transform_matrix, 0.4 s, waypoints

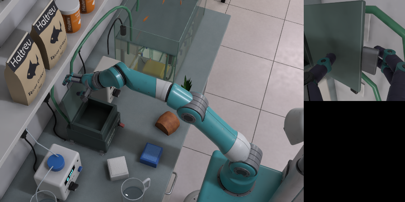R 722 0 280, 78 6 -62, 62 5 79, 56, tips 0 -36 122, 10 34 123, -10 34 123. Camera 188 786 1526, 16 -55 -82, -94 -35 4
matrix: -0.076 0.616 0.784 0.722 0.997 0.046 0.061 0.000 0.002 0.787 -0.618 0.280; gripper: 0.056; thumb: 0.000 -0.036 0.122; index: 0.010 0.034 0.123; middle: -0.010 0.034 0.123

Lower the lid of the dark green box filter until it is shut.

matrix: -0.111 0.663 0.740 0.681 0.994 0.073 0.084 -0.001 0.002 0.745 -0.667 0.280; gripper: 0.030; thumb: 0.000 -0.018 0.120; index: 0.010 0.019 0.121; middle: -0.010 0.020 0.121
